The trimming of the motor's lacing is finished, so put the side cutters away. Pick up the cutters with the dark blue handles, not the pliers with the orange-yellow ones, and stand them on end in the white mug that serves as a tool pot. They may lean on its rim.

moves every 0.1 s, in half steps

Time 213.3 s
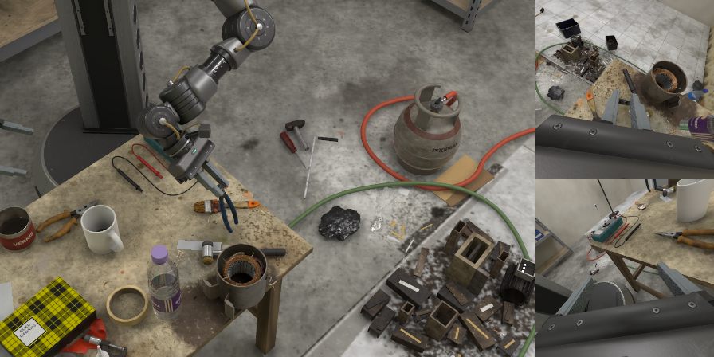C551 R363834531591541510503518402110e276750554 L487813489568567469458500409020e499759564

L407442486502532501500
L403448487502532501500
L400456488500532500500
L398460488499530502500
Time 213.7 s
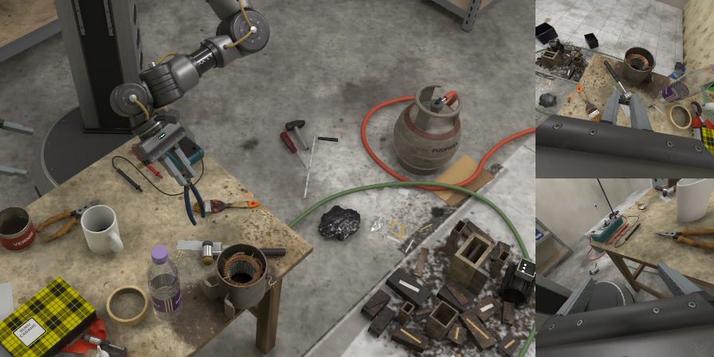C551 R363834531591541510503518402110e276750554 L466800486557568454436501423019e494758560

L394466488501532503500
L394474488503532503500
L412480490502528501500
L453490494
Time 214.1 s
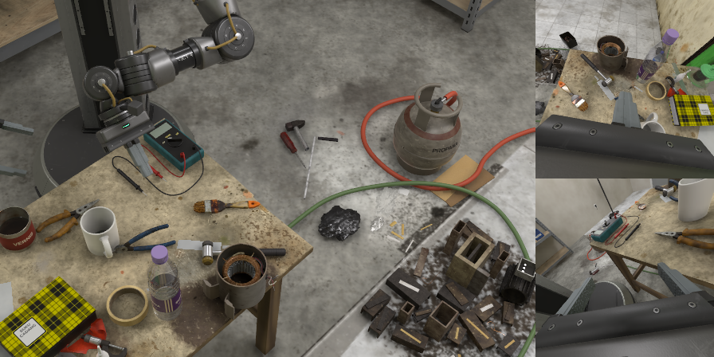C551 R363834531591541510503518402110e276750554 L445794484545569443421501439000e486759556

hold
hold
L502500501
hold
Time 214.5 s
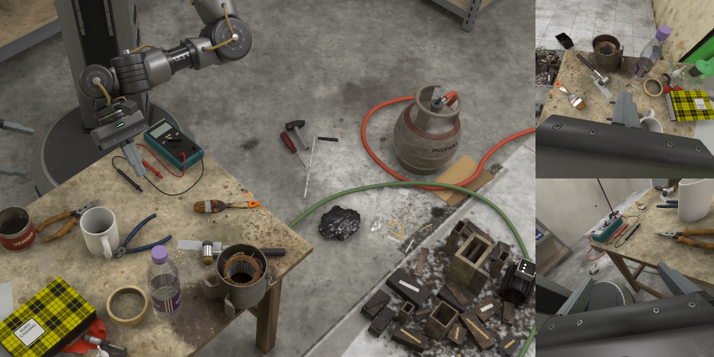C551 R363834531591541510503518402110e276750554 L444794483544569443420501440000e485759555

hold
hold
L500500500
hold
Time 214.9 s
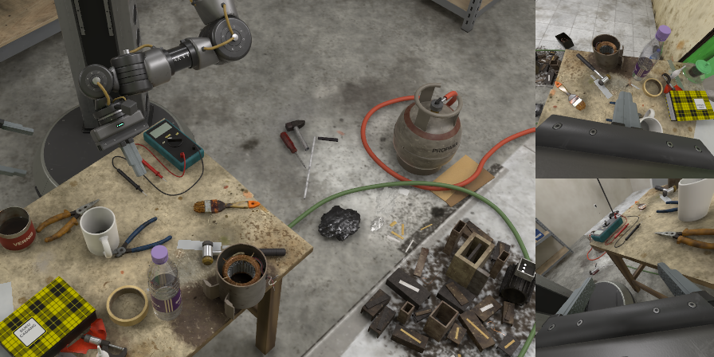C551 R363834531591541510503518402110e276750554 L444794483544569443420501440000e485759555

L500502500500502500506
L500506500500508500500
L502512501500516500508
L504520499500524500500
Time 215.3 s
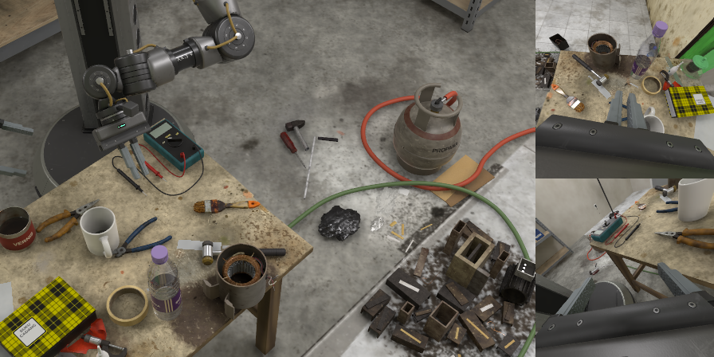C551 R363834531591541510503518402110e276750554 L444796483540569439416501446010e487759556

L507528498500532500507
L506532500502538501500
L506532500502538501508
L504534501502538501500
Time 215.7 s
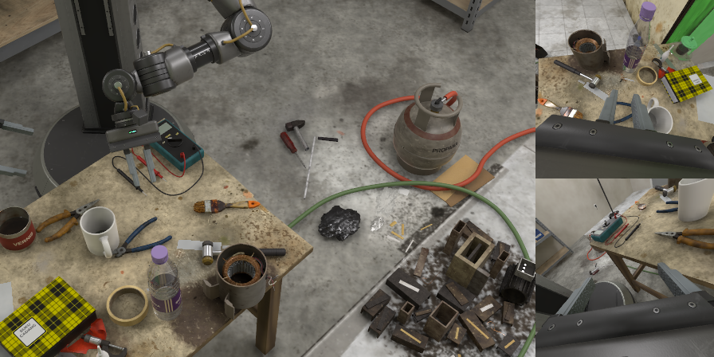C551 R363834531591541510503518402110e276750554 L445802483524569432405502469025e497755559

L504534501500540500508
L504534501501540503500
L506532502501538503507
L505534504502538501500
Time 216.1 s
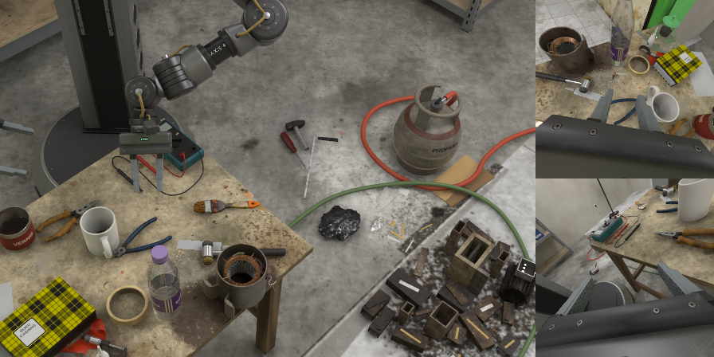C551 R363834531591541510503518402110e276750554 L446809483504570428400502496040e507745557

L507532505502538501508
L505532504502540501500
L505532504499540502508
L505532504499538502500
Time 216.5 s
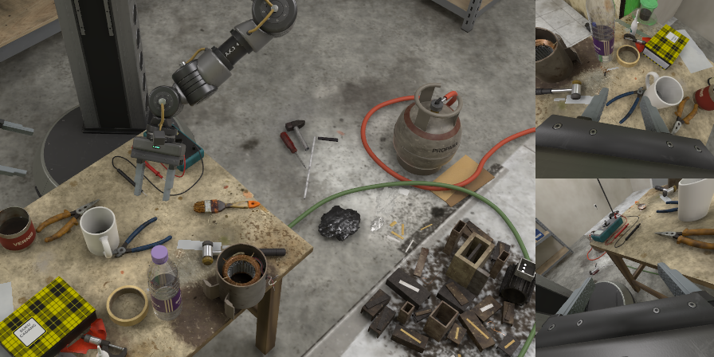C551 R363834531591541510503518402110e276750554 L447816484484570430403501524056e513740558

L506532506502538501507
L506532506502538501500
L506532506500538500508
L506534506500538500500
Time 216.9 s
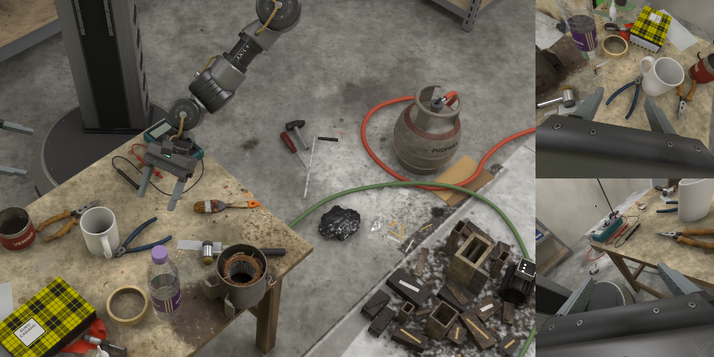C551 R363834531591541510503518402110e276750554 L448822485468570437411501546071e515739560

L506532506502540501508
L506532508502540501500
L506532508502538501507
L506532508502536501500
